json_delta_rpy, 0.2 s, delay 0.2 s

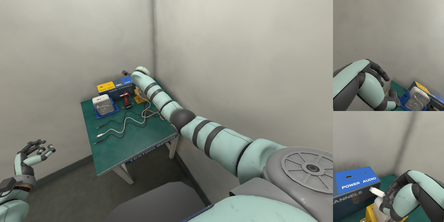R 734 -101 916, 37 35 -86, 69 -72 0, 0, tips 15 31 90, 16 44 92, 6 37 59. L 439 279 970, 70 -69 -19, -71 -71 -4, 12, tips 14 -22 91, 15 -56 92, 5 -36 62. Base. Head -21 45. Camera 122 -28 1386, 58 -26 -77, -36 -93 4

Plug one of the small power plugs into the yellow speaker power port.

{"right": {"middle": {"middle_x": 0.0, "middle_y": 0.0, "middle_z": -1.7}}}
